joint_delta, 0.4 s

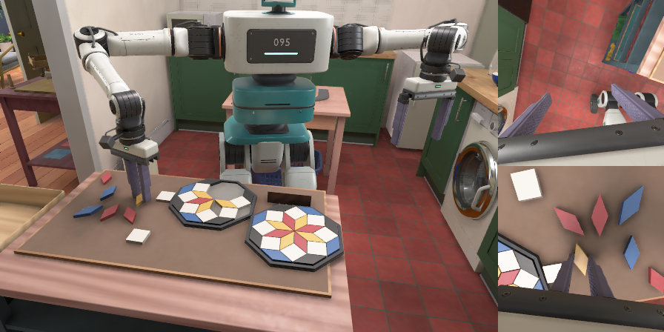R joints 102 81 -122 113 -95 72 -112, 367 -410 25, 0 0 -100, -58 -81 0, 28. L joints 116 81 -108 123 -82 94 -127, 350 360 166, 0 0 -100, 20 -98 0, 128. Torso joints 257. Base. Camera 1180 -199 545, -88 9 -48, 10 100 1

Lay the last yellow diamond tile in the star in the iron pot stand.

R510505511506507520499495 B500500500
